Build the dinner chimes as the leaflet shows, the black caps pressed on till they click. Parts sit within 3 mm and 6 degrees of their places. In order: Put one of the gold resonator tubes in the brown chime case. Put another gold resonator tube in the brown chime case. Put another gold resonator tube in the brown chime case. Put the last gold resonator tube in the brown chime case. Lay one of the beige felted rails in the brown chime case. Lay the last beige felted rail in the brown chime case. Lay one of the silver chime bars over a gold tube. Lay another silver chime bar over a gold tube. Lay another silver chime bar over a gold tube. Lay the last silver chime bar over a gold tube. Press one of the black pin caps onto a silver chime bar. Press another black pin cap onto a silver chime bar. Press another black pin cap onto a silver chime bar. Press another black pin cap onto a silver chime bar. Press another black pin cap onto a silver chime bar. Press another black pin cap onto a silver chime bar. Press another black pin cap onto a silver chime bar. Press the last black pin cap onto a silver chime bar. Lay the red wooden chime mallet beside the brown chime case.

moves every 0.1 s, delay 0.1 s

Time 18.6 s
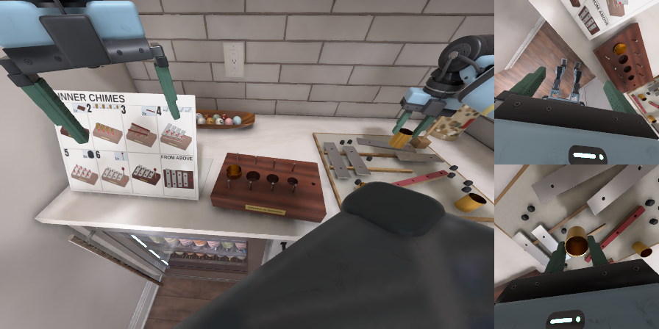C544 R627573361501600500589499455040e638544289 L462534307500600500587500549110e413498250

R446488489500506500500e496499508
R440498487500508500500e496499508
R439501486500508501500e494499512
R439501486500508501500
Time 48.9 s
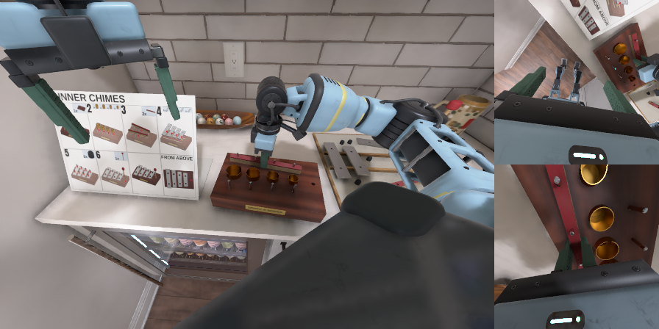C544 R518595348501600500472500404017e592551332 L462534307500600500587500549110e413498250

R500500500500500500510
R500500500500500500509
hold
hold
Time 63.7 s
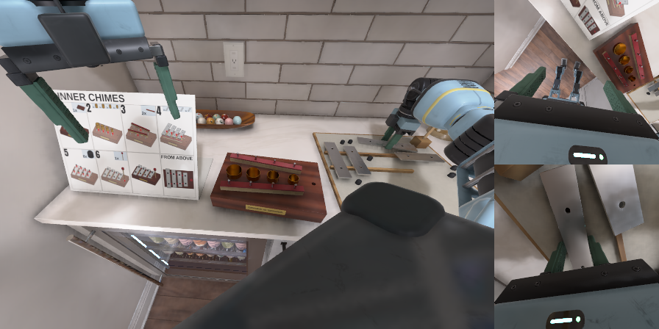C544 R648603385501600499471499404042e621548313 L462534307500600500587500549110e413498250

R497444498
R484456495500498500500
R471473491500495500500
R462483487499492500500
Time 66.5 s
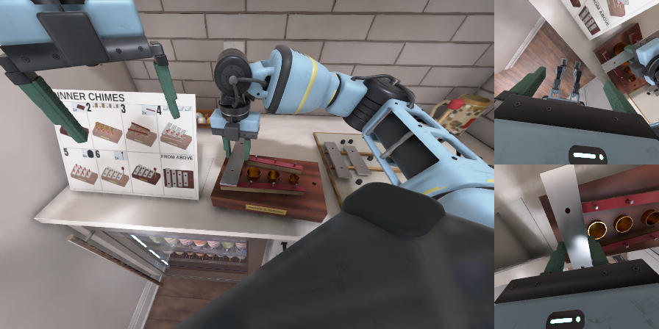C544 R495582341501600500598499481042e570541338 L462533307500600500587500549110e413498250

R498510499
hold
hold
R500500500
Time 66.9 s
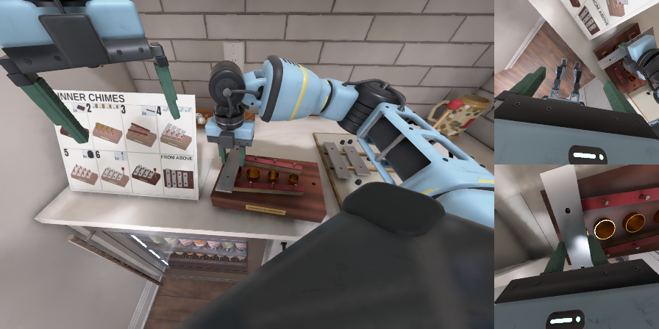C544 R494585340500600500598500481042e570543338 L462534307500600500587500549110e413498250

hold
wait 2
R500503500
R501507501
R501508501501500499500
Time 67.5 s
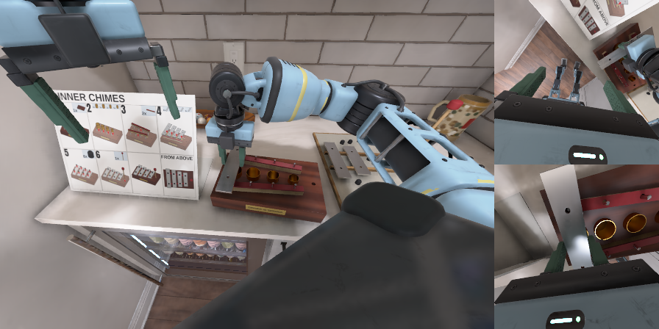C544 R494587340500600500598499481042e570544338 L462534307500600500587500549110e413498250

R500508500
R500510500500500500500
R500511500
R500507500
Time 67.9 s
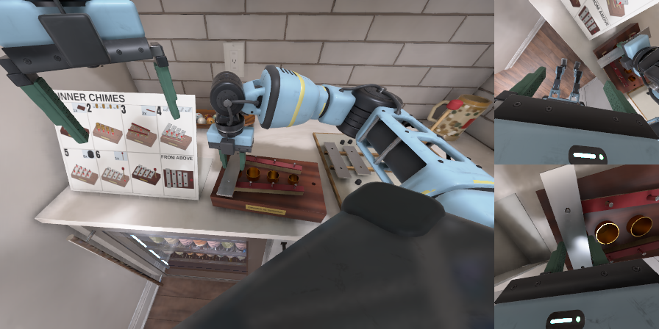C544 R494591340501600500598499481042e570546338 L462534307500600500587500549110e413498250

hold
hold
R500501500500500500510
R500501500500500500509
hold
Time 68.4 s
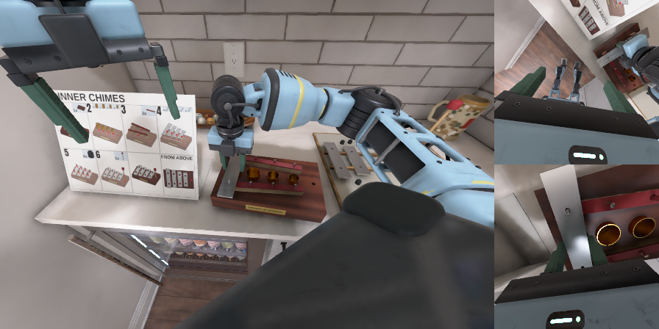C544 R494592340501600500598499481049e570546338 L462534307500600500587500549110e413498250

hold
R501492500
R502480500
R513473503500500500505
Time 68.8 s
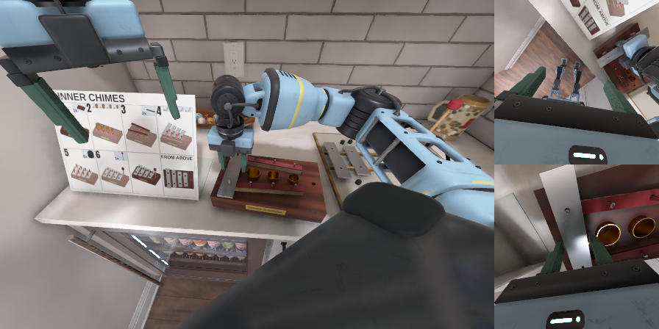C544 R494589340501600500598499481051e570544338 L462534307500600500587500549110e413498250

R533475509
R549483513500499500500
R557493515500498500500
R560499515500498500500e556500482
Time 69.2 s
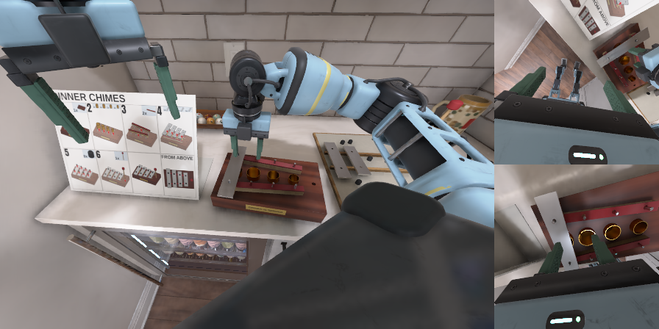C544 R510580344501600500598499482056e588542334 L462534307500600500587500549110e413498250

R560501515500498500500e554500478
R560500515500498500500e548502476
R560500515500498499500e544502474
R560500516500497499500e541502472
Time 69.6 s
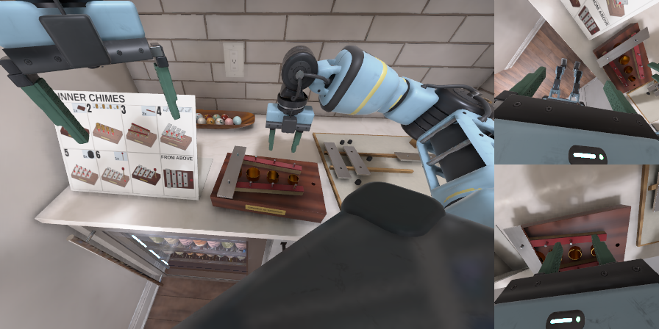C544 R537580351500600500599500485056e610542323 L462534307500600500587500549110e413498250

R560500516500497500500e536501471
R560500516e534500470
R559499516500498500500
R555501514
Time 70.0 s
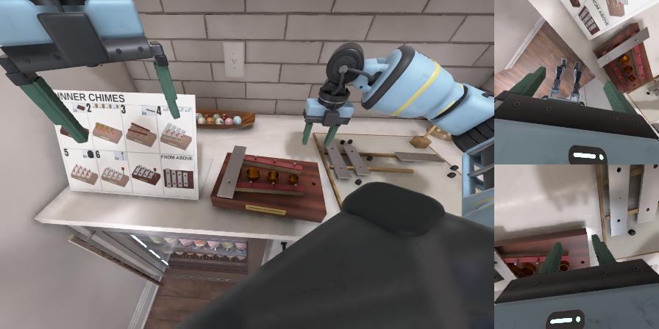C544 R564580357500600500599500489056e625543309 L462534307500600500587500549110e413498250

R547502512500499499500
R536506510500499499500
R526512507
R517519504
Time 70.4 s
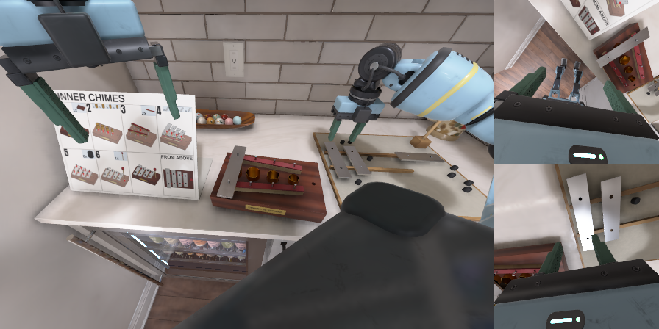C544 R583582361500600500600500491056e630543302 L462534307500600500587500549110e413498250

R508524503
R503525501500500500500
R500523500
R499516500
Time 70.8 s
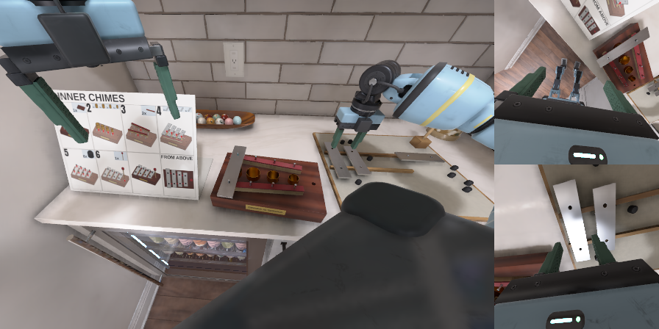C544 R587593362500600499600499491056e632544300 L462534307500600500587500549110e413498250

R500507500
hold
hold
hold
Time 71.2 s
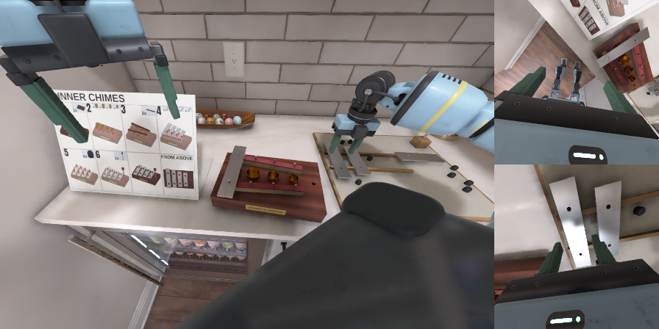C544 R587596362500600499600499491056e632544300 L462534307500600500587500549110e413498250

hold
R499510502
R499520503
R500522502
R500517501
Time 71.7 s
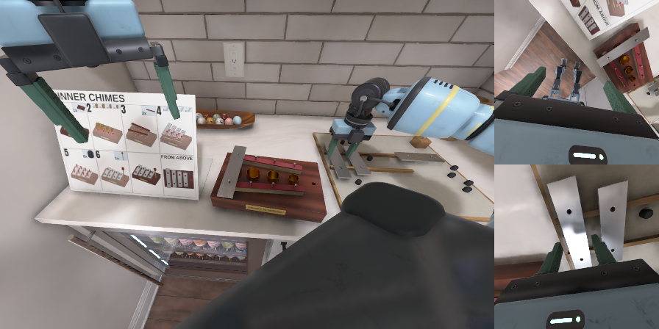C544 R587602363501600499600499491056e631545300 L462534307500600500587500549110e413498250

R500509500
hold
R500500500
hold
R500500500500500500477
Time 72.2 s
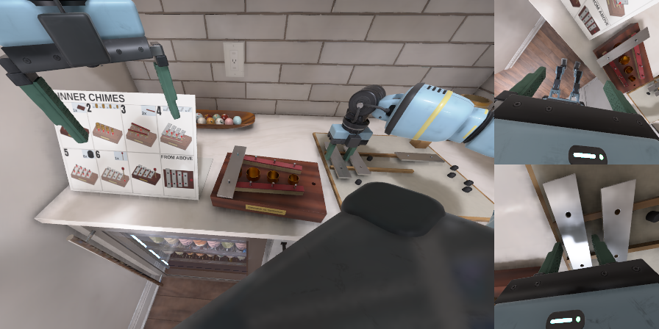C544 R587605363501600499600499491056e631545300 L462534307500600500587500549110e413498250

hold
hold
hold
R500498500
R500487500
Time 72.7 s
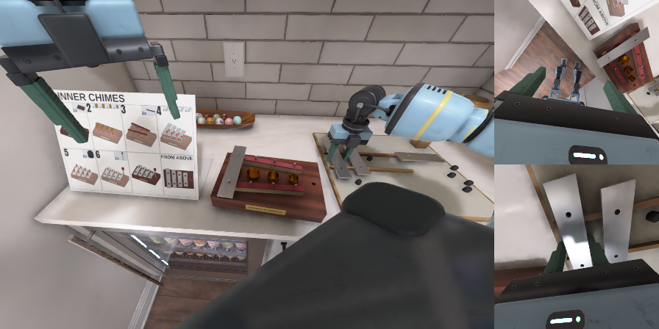C544 R587605363501600499600499491042e631545300 L462534307500600500587500549110e413498250

R500473500
R499458499
R495449498
R478458492
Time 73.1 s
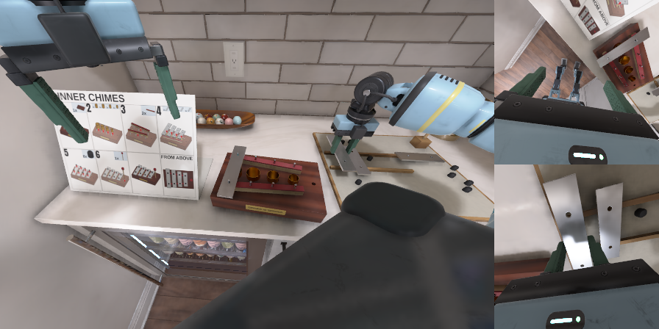C544 R586590363500600500600500491042e631544301 L462534307500600500587500549110e413498250

R459473485500501499500
R448487482500502499500
R444496481500502500500e480499524
R443500480500502500500e477496525
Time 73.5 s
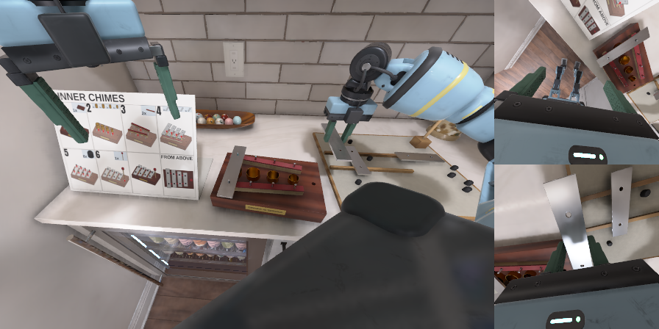C544 R568580357501600500599499489042e624543310 L462534307500600500587500549110e413498250

R443500480500503501500
R443500479499503501500
R443500480499502500500
R443500480500502500500
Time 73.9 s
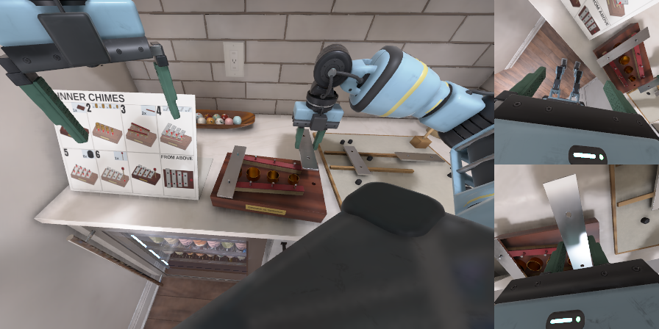C544 R542580348501600500599499485042e609542323 L462534307500600500587500549110e413498250

R444500480500502501500
R449499482500502501500e458495520
R455500485500502500500
R466502488
